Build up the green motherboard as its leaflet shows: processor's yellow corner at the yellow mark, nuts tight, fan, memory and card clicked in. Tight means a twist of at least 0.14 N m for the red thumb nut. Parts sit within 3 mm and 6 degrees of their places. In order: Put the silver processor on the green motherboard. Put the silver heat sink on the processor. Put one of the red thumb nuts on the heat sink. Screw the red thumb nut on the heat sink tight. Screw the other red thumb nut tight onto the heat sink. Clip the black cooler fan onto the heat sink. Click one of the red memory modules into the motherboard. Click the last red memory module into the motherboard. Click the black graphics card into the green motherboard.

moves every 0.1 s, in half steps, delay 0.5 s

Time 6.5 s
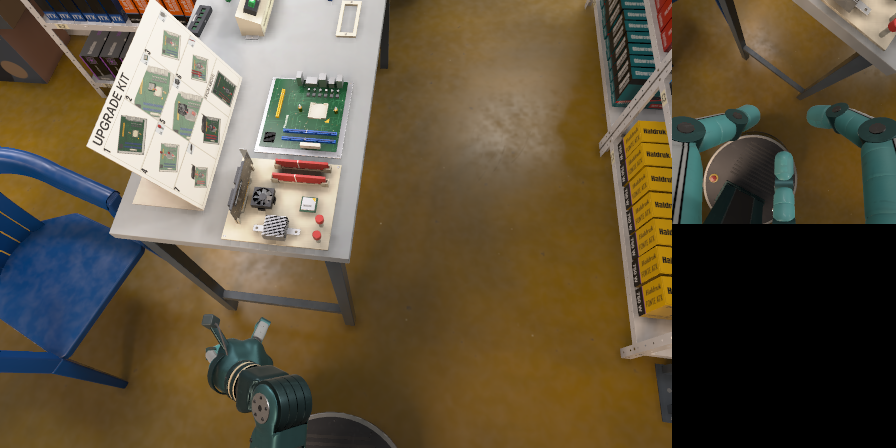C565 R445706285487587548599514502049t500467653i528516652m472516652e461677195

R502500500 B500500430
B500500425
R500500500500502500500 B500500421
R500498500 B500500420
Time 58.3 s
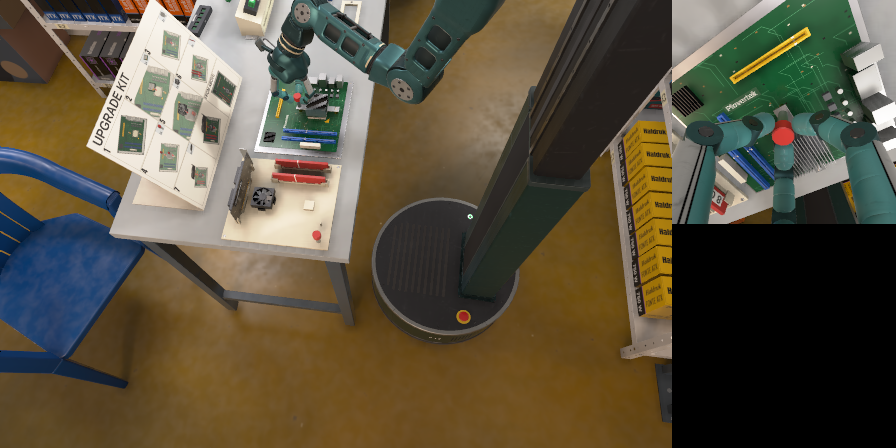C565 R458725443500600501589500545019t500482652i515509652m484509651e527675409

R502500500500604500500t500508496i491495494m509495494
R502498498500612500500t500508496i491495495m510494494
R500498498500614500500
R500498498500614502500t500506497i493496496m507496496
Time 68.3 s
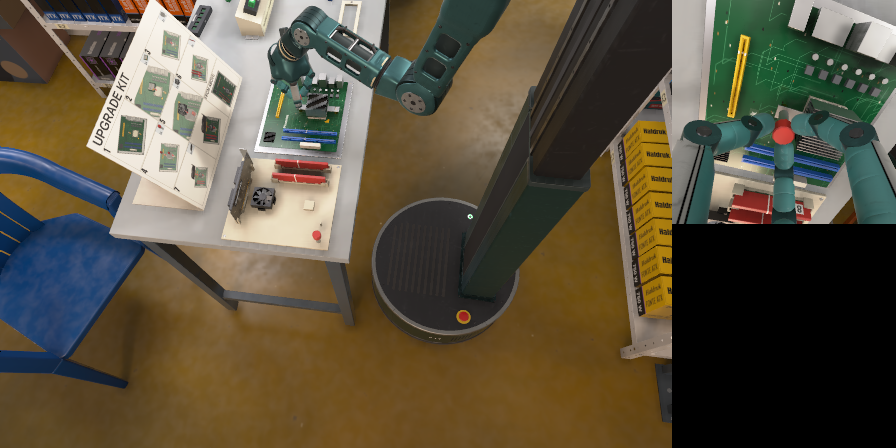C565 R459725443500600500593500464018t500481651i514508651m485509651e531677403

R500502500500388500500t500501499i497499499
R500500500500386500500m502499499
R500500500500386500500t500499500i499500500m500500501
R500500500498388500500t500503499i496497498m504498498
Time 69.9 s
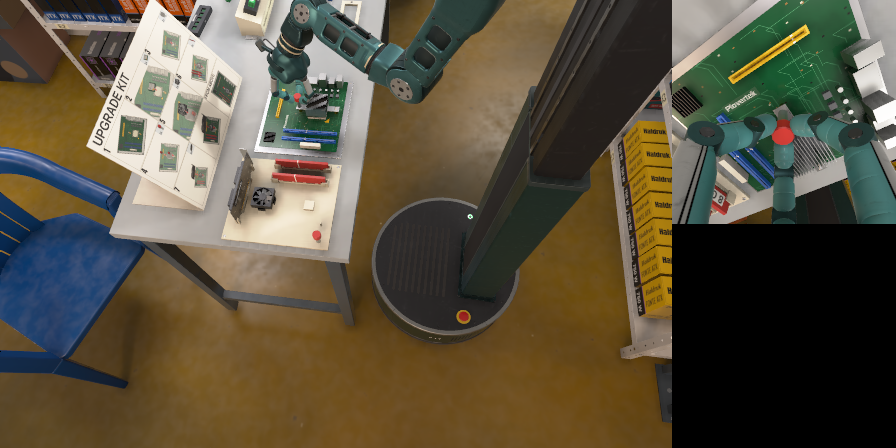C565 R459725443501600500597499524015t500483651i513508651m487508651e526675409

R500500502500388500500
R498500500498386500500
R498500500498386500500t500498501i500500501m497502501
R500498500498388500500t500500501m500500501
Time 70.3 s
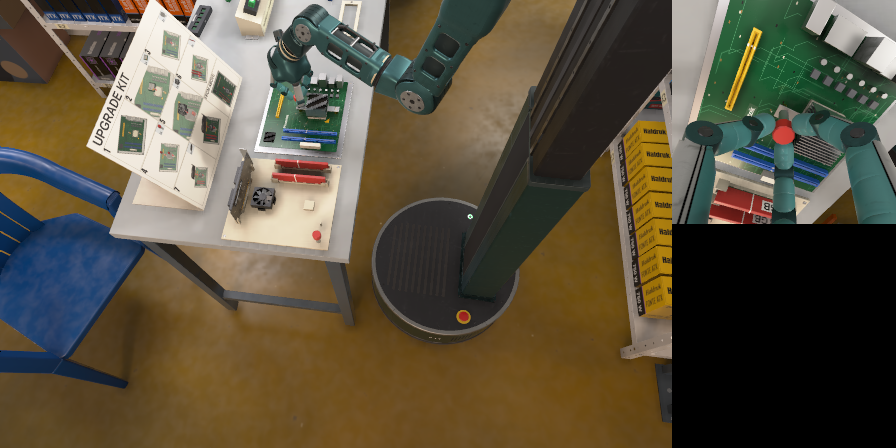C565 R459725443500600501599500487018t500482651i515509651m486508651e530677404

R500498500498404500500t500504499i495497498m505497498
R500500500498480498500t500509496i490494494m511494495
R500500500500560498500t500509496i489494494m511494495
R500498498500602500500
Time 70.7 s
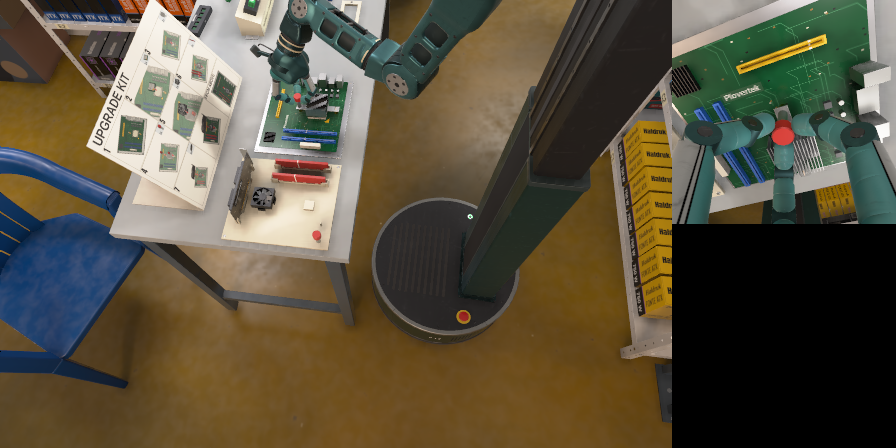C565 R458725443500600501578499563018t500482651i515508651m485509651e524674411

R502498498500612502500
R500500498500614502500
R500500500502614500500t500506497i493496496m507496496
R500498500502612500500t500502499i498499499m502499499
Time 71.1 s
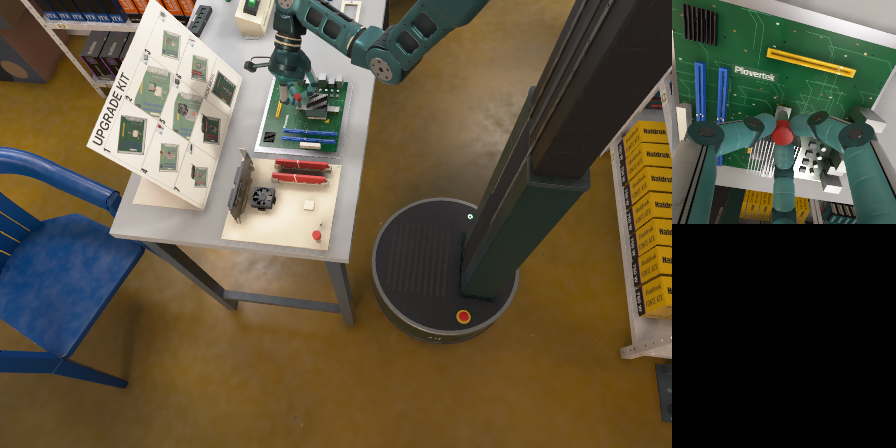C565 R458725443501600501549499587015t500483651i513507651m486508651e517669417

R498498500502596502500t500499500i501500500m499500500
R498500500502520502500t500499500
R500500500500438500500
R500500500500396500500
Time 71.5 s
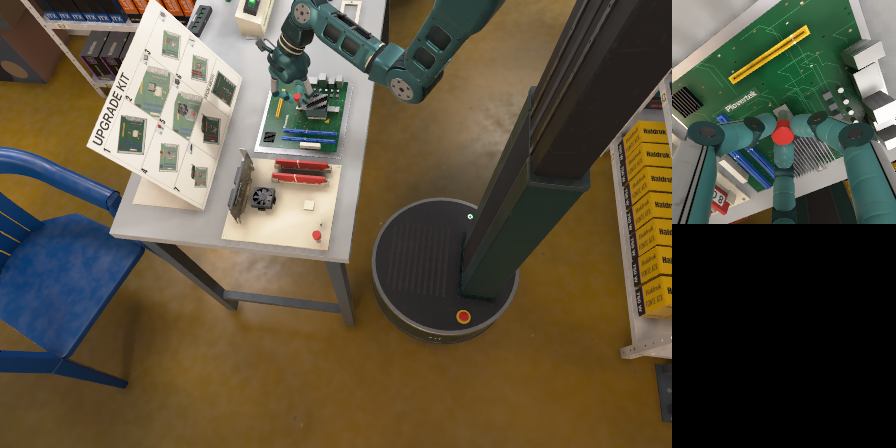C565 R459725443501600500597499524015t500483651i513508651m486508651e526675409

R500500500500388500500
R500500500500388500500
R498500500498386500500t500499501i502501501m500500501
R498500500498388500500t500502499i498499499m502499499
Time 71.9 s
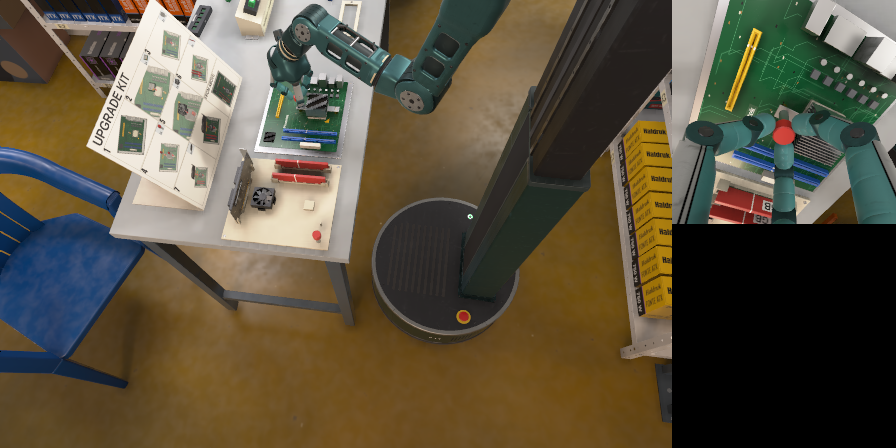C565 R459725443501600500599499486018t500482652i515509651m485509651e530677404

R498498500498404500500t500506498i493496497m507496497
R500498500498480498500t500509496i489493494m511494494
R500500500500562498500t500507497
R500498500500604500500t500505498i492495496m508495496
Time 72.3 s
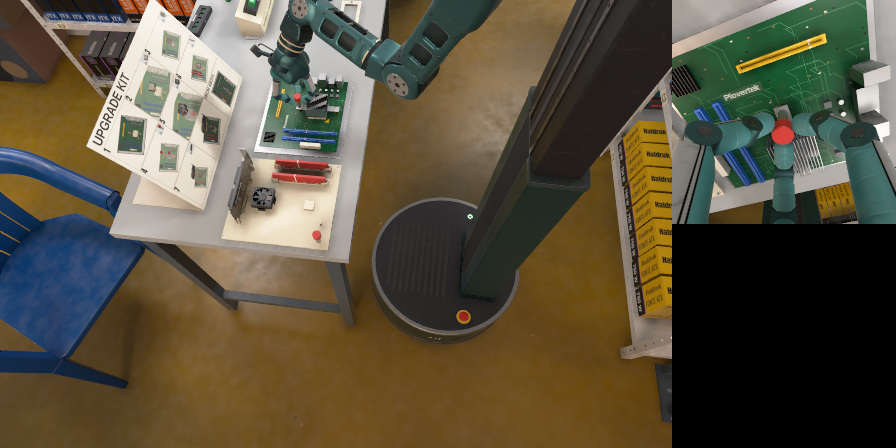C565 R459725443500600501578499563018t500481652i515508651m485509651e525674411

R500498500502612502500i493496497m507496497
R500500500502612502500i492495496m508495496
R500500500502612500500t500505498i493496497m507496497
R500500500502612500500t500502499i498499499m502499499
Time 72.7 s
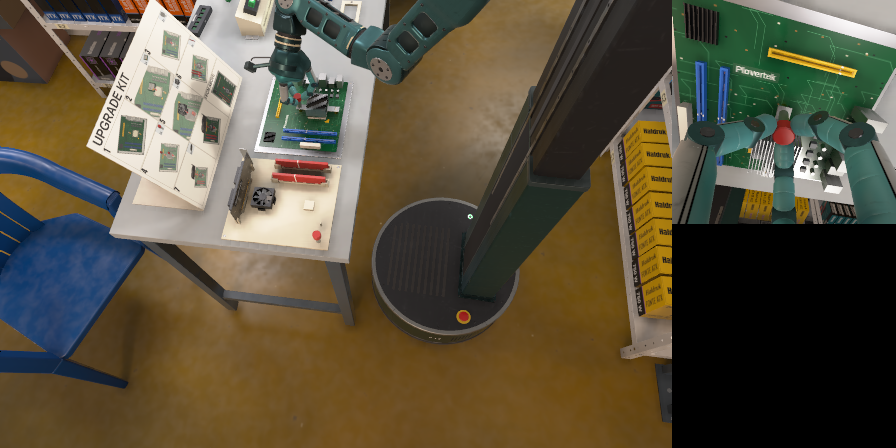C565 R458725443501600500549499587015t500484651i513508651m487508651e517669417

R500498500502596502500t500499500i501500500m499500500
R500498500500520502500
R500500500500440500500
R500502502500398500500
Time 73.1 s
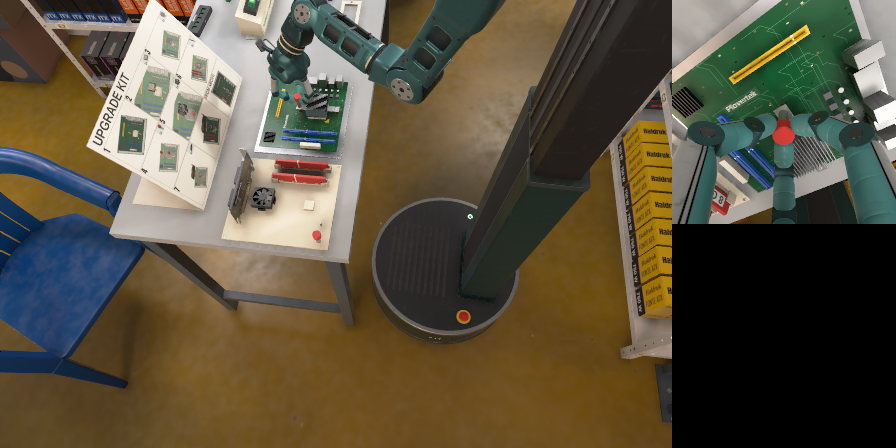C565 R459725443501600500597499524015t500483651i514508651m487508651e526675409

R500502502500388500500
R500500500498386500500
R500498500498386500500t500498501i500500501m498501501
R500498500498388500500t500500501i499500500m501499500
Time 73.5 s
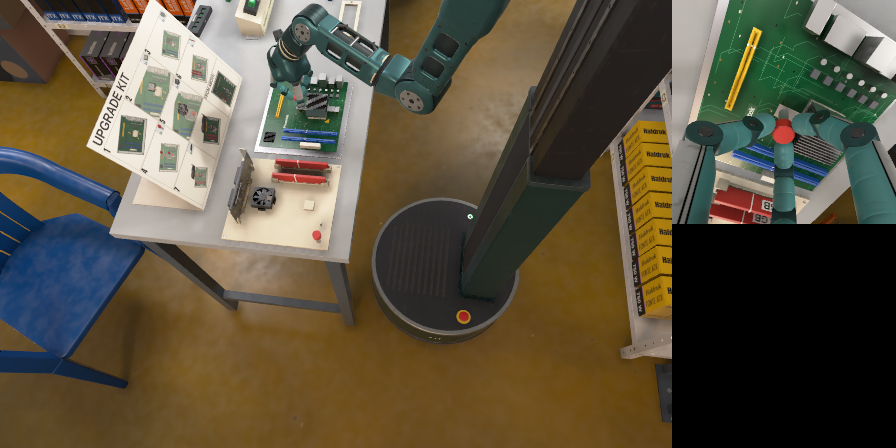C565 R459725443501600500599499487018t500482651i515509652m485508652e530677404

R500500500498404498500t500505498i494497497m506496497
R498500498498480498500t500509496i489494494m511493494
R500500498498560500500t500509496m511494494
R500498498500602500500t500506498i492496497m509495496
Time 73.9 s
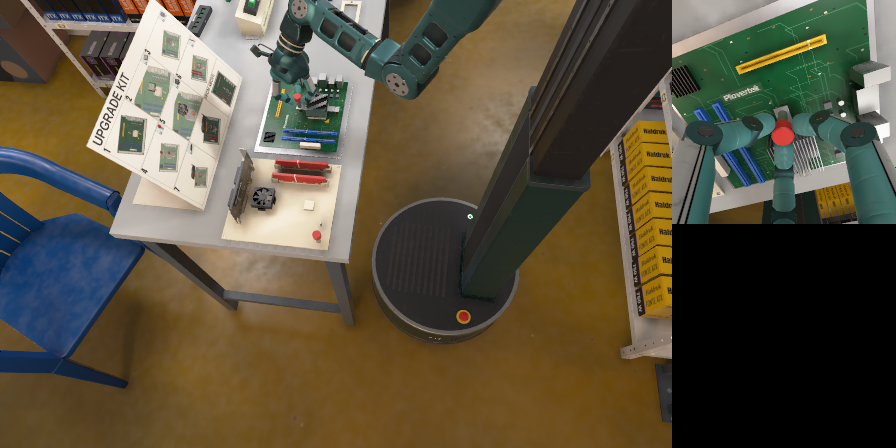C565 R459725443500600501578499563018t500482652i515509651m485509652e524674411

R500498498500612500500t500507497i492495496m510494495
R500498498502614502500t500508497i491495496
R500498500502614502500t500506497i493496496m508495496
R500498500502612502500t500502499i498499499m503499499
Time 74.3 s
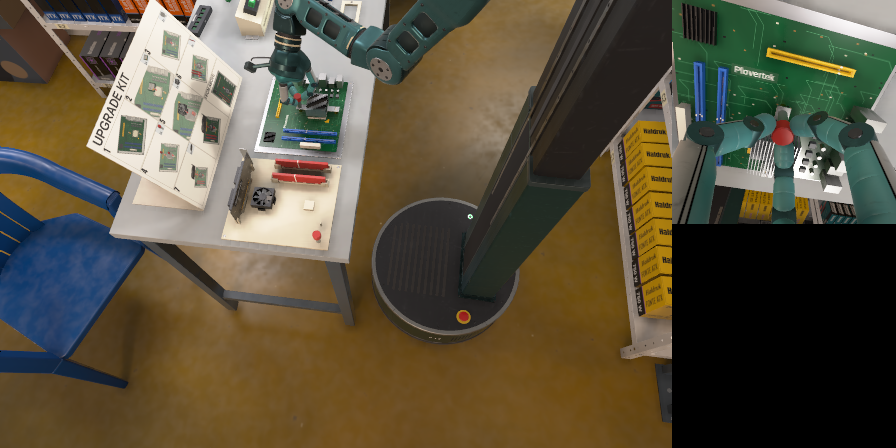C565 R458725443501600501549499587015t500483651i513507651m486508651e517669417

R498498500502596502500t500499500i501500500m499500500
R498498500502520502500t500499500i501501500m499501500
R500500500500440500500t500499500
R500502502500398498500
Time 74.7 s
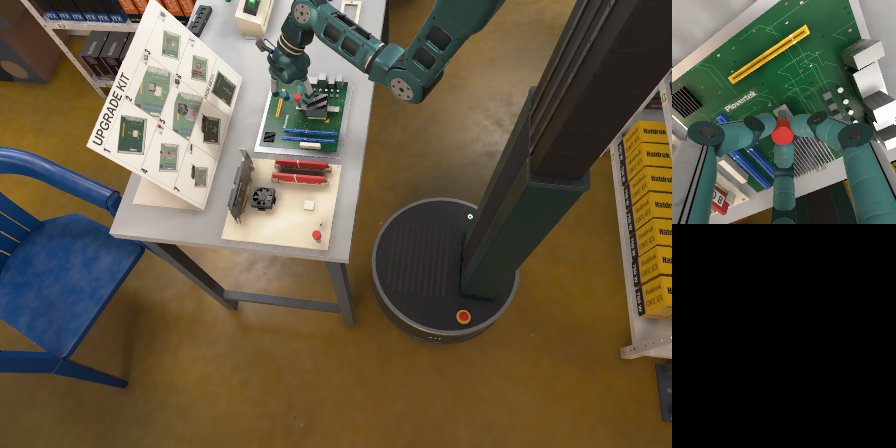C565 R459725443501600500597499524015t500483652i513507651m487508651e526675409

R498502502500386500500
R498500500498386500500
R500498500498388500500t500501501i500500501m499501501
R500498500498388500500t500501500i499500500m501499500
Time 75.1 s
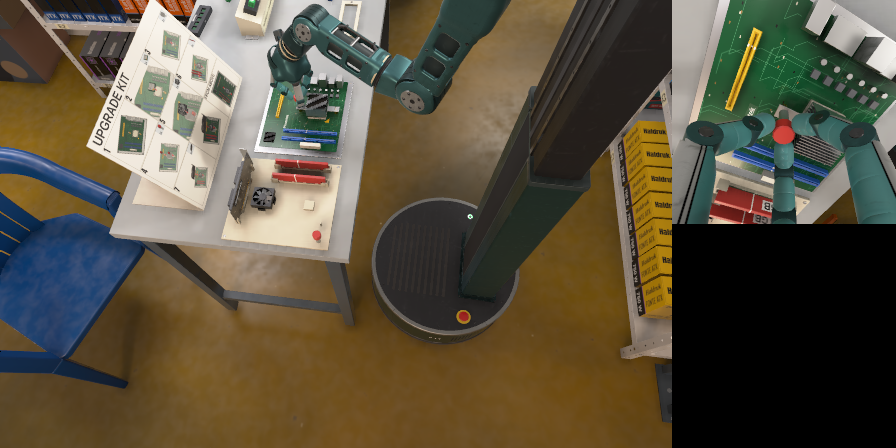C565 R459725443500600500599500486019t500481652i515509652m485509652e530677404

R500500500498404498500t500505498i494497497m506496497
R500500500498480498500t500509496i489494494m512493494
R500500500500560500500t500509496i489494494
R502498498500604500500i490494495
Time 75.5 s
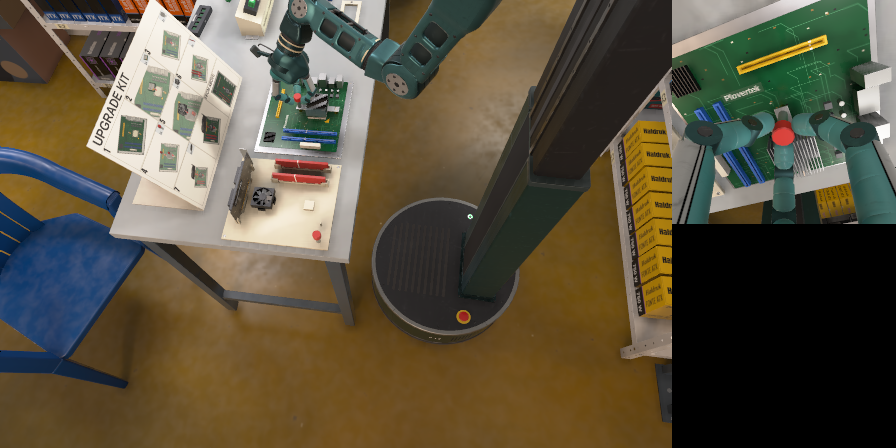C565 R458725443500600501578499563019t500481652i515508651m485509652e524674411

R502498498500614500500
R500498498500614500500
R500498500502612502500t500506497i493496496m507496496
R500498500502612502500t500502499i497499499m503498499
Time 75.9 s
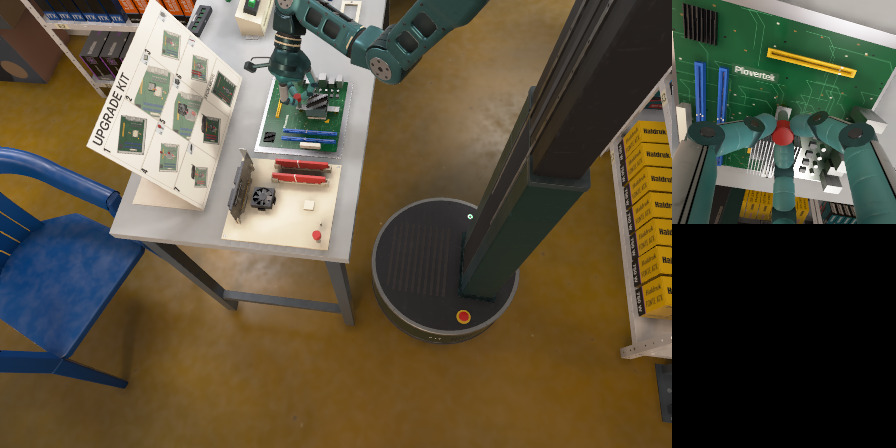C565 R458725443501600500549499587015t500483652i513507651m486508651e517669417

R500498500502604502500t500499500i501500500m499500500
R498498500502566502500t500499500i501501500
Rt500499500
hold
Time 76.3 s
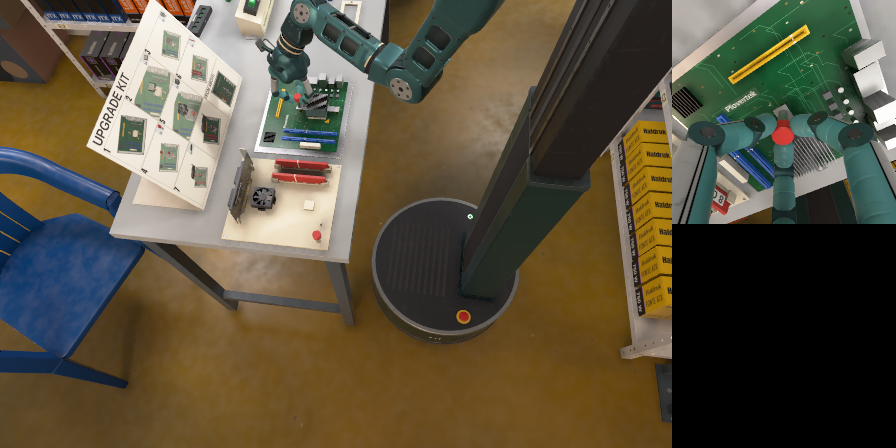C565 R459725443501600500597499524015t500483652i513508651m487508651e526675409

hold
R500502498500456498500
R500502498500410498500
R500500500500390498500
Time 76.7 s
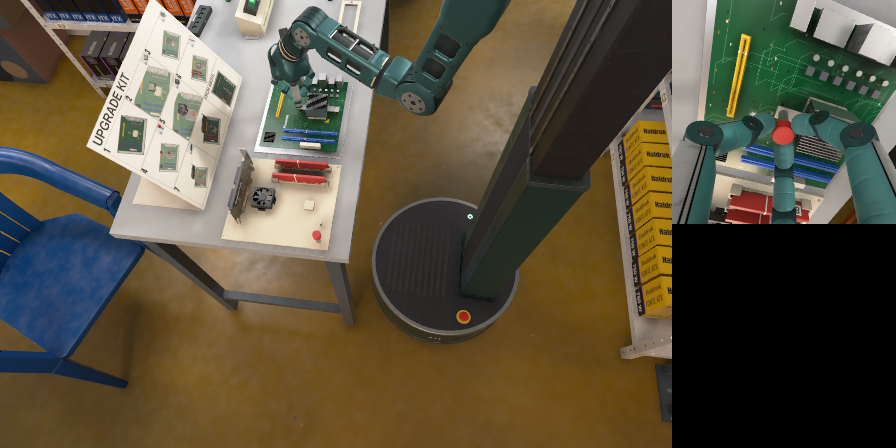C565 R458725443500600500594500465019t500482652i515509652m485509652e531677403

R500500502498388500500t500501500
R498500502498386500500
R498500502498386500500t500501501i502501501m501500501
R500500500498388500500t500501500i499500500m501500500
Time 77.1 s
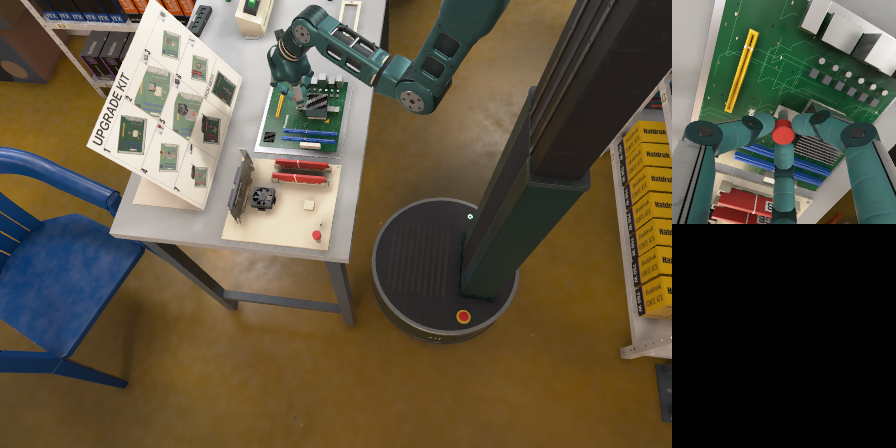C565 R459725443501600500599499485019t500481652i515509651m485509652e530677403

R500498500498404500500t500504498i495497498m506497497
R500498500500480500500t500508496i490494495m510494494
R500500502500562498500t500508496i489494494m511494494
R500498500500604500500t500507497
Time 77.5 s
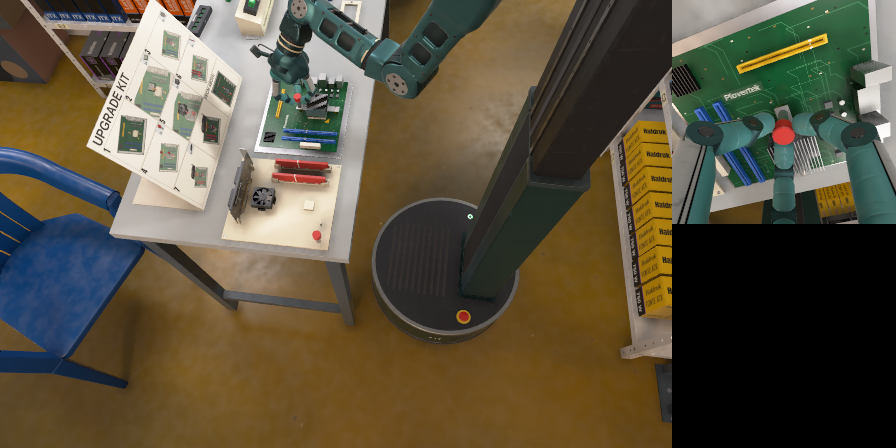C565 R459725443501600501578499563019t500482652i515509651m485509652e524674411

R500498500502612500500
R500498500502612500500
R500498500502614502500t500505498i493496497m507496497
R500498500502612502500t500502499i498499499m503498499
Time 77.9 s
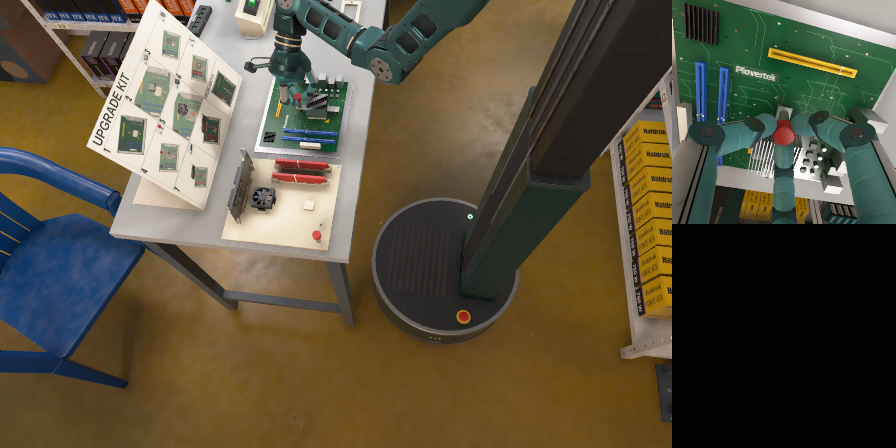C565 R458725443500600501549499587016t500484651i514508651m486508651e517670417

R500498500502596502500t500499500i501500500m499500500
R500498500502520500500t500499500
R500500500500440500500
R500502500498398500500
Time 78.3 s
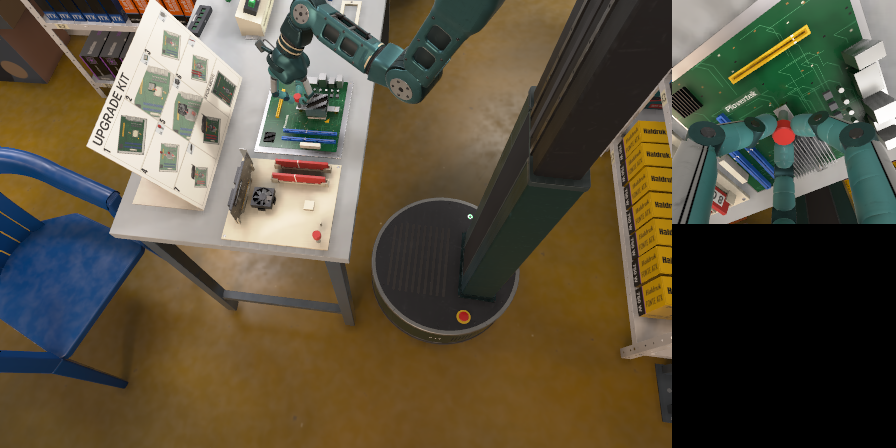C565 R459725443502600500597498524015t500484651i514508651m486508651e526675409

R500502500498388500500
R500500500500386500500
R500500500500386500500t500498501i500500501m499501501
R500500500498388500500t500501500m501500500
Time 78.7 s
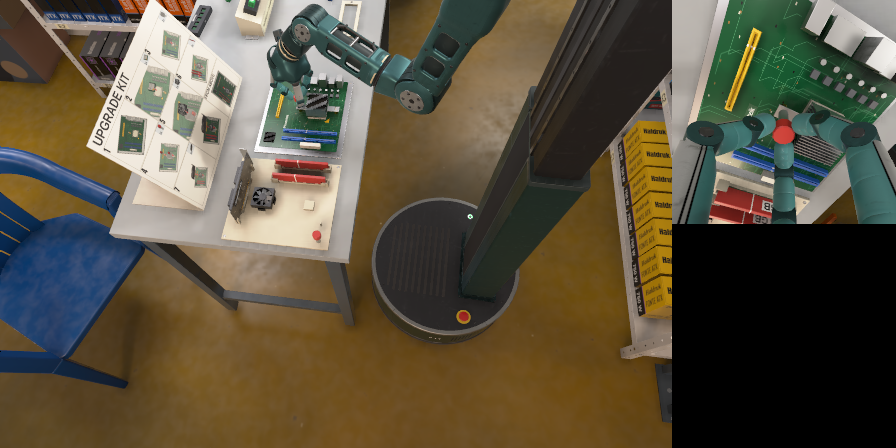C565 R459725443501600501599499486018t500482652i515509651m485509652e530677404

R498498500498404498500t500505499i495497498m506497498
R498498500498480500500t500509496i490494494m511494494
R500500500500562500500t500508496i489494494m511494494
R500498500500604500500
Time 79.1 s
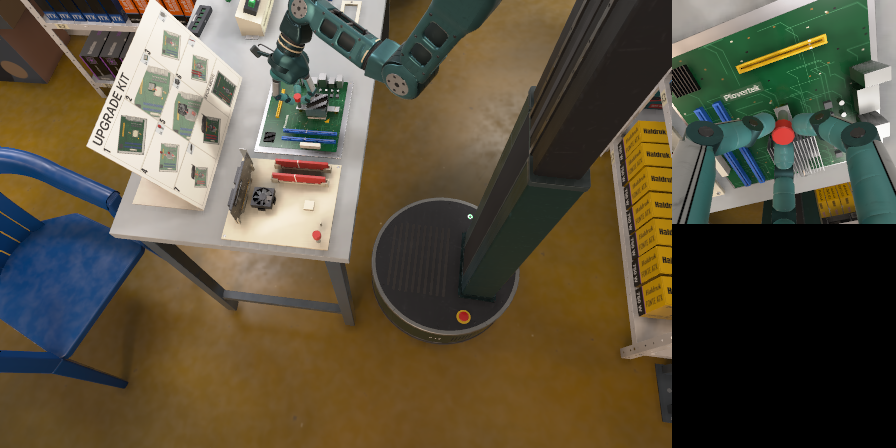C565 R459725443500600501578499563019t500482652i515509651m485509652e524674411

R500498500500612500500
R500498500502614502500
R500498500502614502500t500505498i493496497m508496496
R500498500502612502500t500502499i498499499m503498499
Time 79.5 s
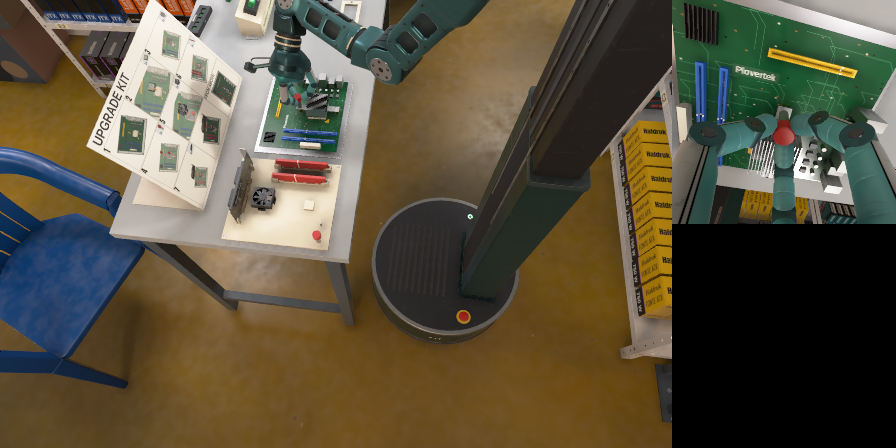C565 R458725443500600500549499587015t500484651i514508651m486508651e517669417

R500498500502596502500t500499500i501500500m499500500
R500498500502520500500t500499500
R500500500500440500500
R500500502500398500500
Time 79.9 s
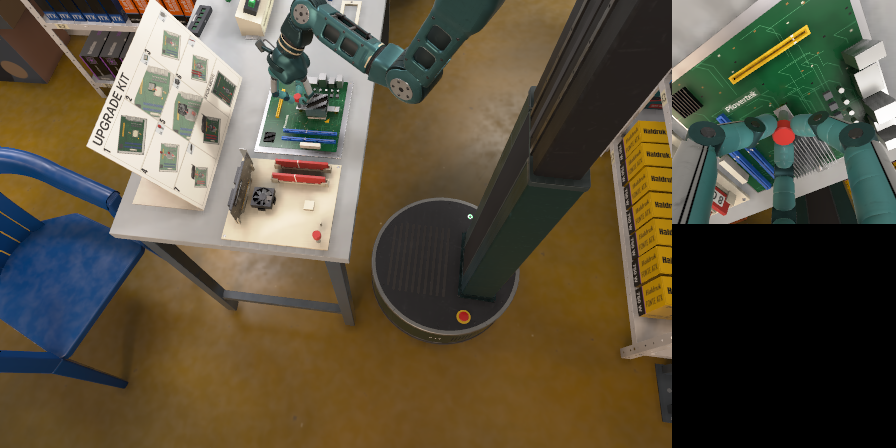C565 R459725443501600500597499524015t500484651i514508651m487508651e526675409

R500500502500388500500
R500500500498386500500
R500500500498386500500t500498501i500500501m498501501
R500500500498388500500t500501500i499500500m501499500
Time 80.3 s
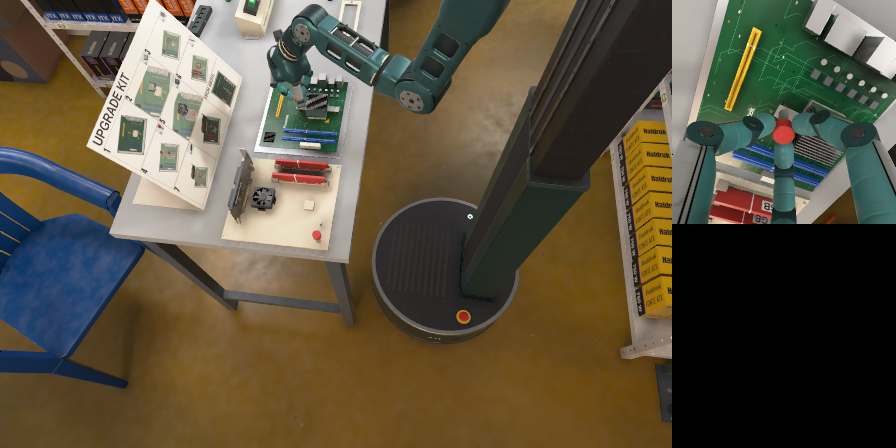C565 R459725443501600500599499486018t500482652i515509652m485508652e530677404

R500500500498404498500t500505498i495497497m506497497
R498498500498478498500t500509496i490494494m511494494
R498498500500560500500t500509496i489494494m511494494
R500498498500604500500t500506497i493496496m508495496
